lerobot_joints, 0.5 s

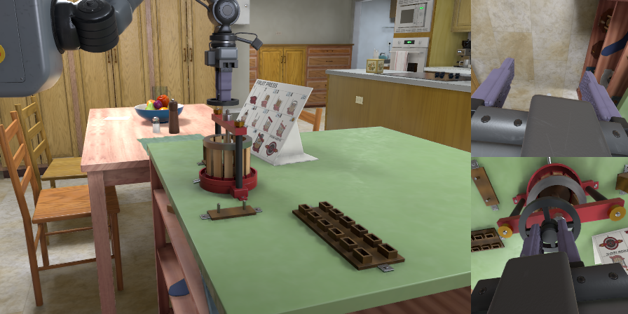R joints 127 26 67 135 68 26 -1, 20 -557 250, 0 1 -100, 99 15 0, 24. L joints 156 7 -138 120 -29 43 -162, 387 63 298, 0 0 -100, 0 -100 0, 94. Torso joints 562. Base. Camera -1043 -419 380, 95 -15 -27, -16 -99 0
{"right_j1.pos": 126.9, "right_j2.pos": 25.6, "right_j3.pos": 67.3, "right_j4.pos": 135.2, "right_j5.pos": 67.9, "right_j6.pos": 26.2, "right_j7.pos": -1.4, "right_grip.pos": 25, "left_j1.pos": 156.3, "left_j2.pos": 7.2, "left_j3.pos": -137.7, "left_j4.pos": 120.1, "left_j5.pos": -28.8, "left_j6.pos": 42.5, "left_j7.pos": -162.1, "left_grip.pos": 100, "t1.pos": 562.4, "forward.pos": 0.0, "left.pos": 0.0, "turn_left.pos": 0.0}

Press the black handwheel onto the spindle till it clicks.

{"right_j1.pos": 126.7, "right_j2.pos": 25.4, "right_j3.pos": 69.1, "right_j4.pos": 134.5, "right_j5.pos": 67.6, "right_j6.pos": 25.0, "right_j7.pos": 0.1, "right_grip.pos": 0, "left_j1.pos": 156.3, "left_j2.pos": 7.1, "left_j3.pos": -137.7, "left_j4.pos": 120.1, "left_j5.pos": -28.8, "left_j6.pos": 42.5, "left_j7.pos": -162.1, "left_grip.pos": 100, "t1.pos": 562.4, "forward.pos": -0.2, "left.pos": 0.0, "turn_left.pos": 0.0}
